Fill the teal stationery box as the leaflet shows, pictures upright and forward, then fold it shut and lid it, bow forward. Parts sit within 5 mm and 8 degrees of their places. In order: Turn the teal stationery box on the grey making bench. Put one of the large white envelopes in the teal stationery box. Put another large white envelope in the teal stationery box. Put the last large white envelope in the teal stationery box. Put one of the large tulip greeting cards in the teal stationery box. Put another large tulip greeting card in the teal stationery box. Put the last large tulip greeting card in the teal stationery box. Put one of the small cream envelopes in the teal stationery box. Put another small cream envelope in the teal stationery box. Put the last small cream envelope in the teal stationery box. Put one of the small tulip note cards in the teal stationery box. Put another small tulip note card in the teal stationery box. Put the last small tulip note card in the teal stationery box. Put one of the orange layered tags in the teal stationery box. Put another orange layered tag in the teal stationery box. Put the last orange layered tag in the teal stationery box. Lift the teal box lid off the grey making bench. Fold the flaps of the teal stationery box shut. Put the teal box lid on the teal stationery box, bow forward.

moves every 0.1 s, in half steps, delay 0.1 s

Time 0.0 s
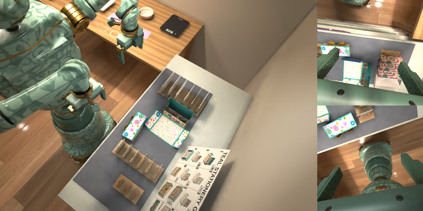C563 R446676335499600500437500423110e387625292 L480675404500600499563500577110e476625477

hold
B502503501
B506512503
R502500502 L502500502 B510524506
B515534510
B520543512
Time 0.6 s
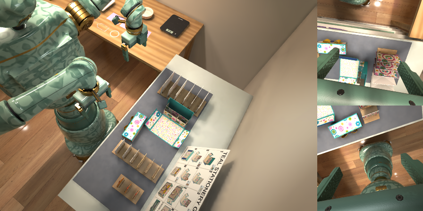C563 R459676343500600500439500421110e399625297 L492675413501600500561500579110e484625483

B523549513
B523552514
L500500500 B524553515
R498498502 B524551514
B521545513
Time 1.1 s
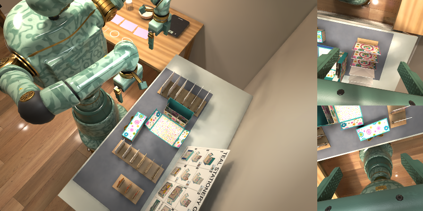C563 R488676360499600500442499418110e432625313 L517675431500600499558500582110e507625503

B517539511
B513529508
B508517505
hold
hold
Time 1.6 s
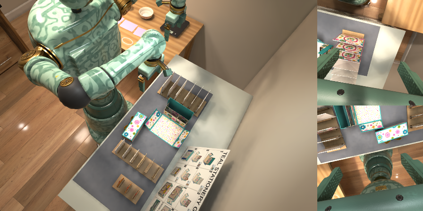C563 R502676370499600500445499417110e447625321 L529675442500600499555501583110e517625513

hold
hold
hold
hold
hold
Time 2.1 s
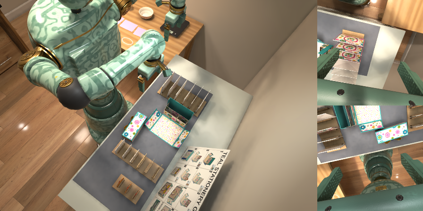C563 R502676369499600500445500417110e447625321 L529675442500600499555500583110e517625513

hold
hold
hold
R500506500e498498502 L500506500e506516500
R500522500e498502502 L500520500e514542499
